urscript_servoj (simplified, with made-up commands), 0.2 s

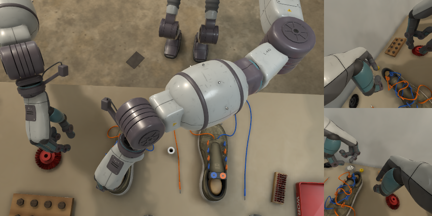R joints 145 60 -94 96 -98 53 -128, 891 -294 206, 17 36 -92, 99 -9 15, 6, tips 21 40 153, 23 77 155, 8 54 93. L joints 140 9 -83 62 79 -72 30, 948 -132 208, -3 2 -100, -91 41 3, 9, tips 24 -37 133, 26 -79 135, 8 -54 93. Torso joints 241. Base. Camera 980 5 1023, -27 -6 -96, -16 99 -1
right: servoj([2.5314, 1.0492, -1.6411, 1.6676, -1.7132, 0.9233, -2.2391])
right: rq_move(243)
right: set_thumb([0.021, 0.040, 0.153])
right: set_index([0.023, 0.077, 0.155])
right: set_middle([0.008, 0.054, 0.093])
left: servoj([2.4426, 0.1655, -1.4545, 1.0757, 1.3800, -1.2653, 0.5194])
left: rq_move(236)
left: set_thumb([0.024, -0.037, 0.133])
left: set_index([0.026, -0.079, 0.135])
left: set_middle([0.008, -0.054, 0.093])
set_torso([0.241])
set_base([0.000, 0.000, 0.0000])

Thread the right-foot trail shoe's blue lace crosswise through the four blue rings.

right: rq_move(132)
right: set_thumb([0.021, -0.001, 0.155])
right: set_index([0.021, 0.119, 0.155])
set_base([0.000, 0.000, 0.0001])
